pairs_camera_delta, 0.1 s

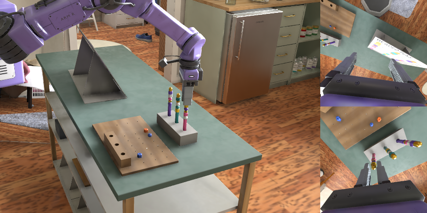R 93 -23 1294, -3 89 45, -11 -45 89, 22. L -232 -388 1466, -4 89 45, -63 -37 68, 94. Base. Camera 721, 4 -89 -45

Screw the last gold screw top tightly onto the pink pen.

R: position x=+0 y=+1 z=-1 rotation rx=+1.4 ry=-35.9 rz=-17.8 | L: position x=+0 y=+0 z=+0 rotation rx=+0.0 ry=+0.0 rz=+0.1 | base forward=+0 left=+0 turn_left=+0.0
